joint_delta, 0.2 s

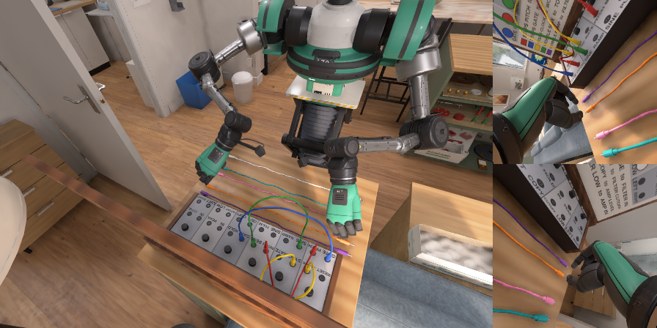R joints 66 44 -78 101 27 -87 54, 537 -223 62, -3 -42 -91, 100 -7 0, 7, tips 15 31 124, 16 63 125, 6 44 75, -10 40 66, -22 39 60. L joints 37 28 -40 101 3 -93 28, 539 207 63, -1 42 -91, -100 -2 0, 7, tips 15 -31 124, 15 -63 126, 6 -43 74, -10 -40 66, -22 -39 59. Torso joints 337. Base. Camera 877 145 635, -57 -37 -73, -46 88 -8

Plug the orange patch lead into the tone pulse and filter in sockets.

R500498496500492495501501t500499501i500500501m500500499r500500500l500500500 L502500495499493497500501t500500500i499501500m500500500r500500500l500500500 B500500500
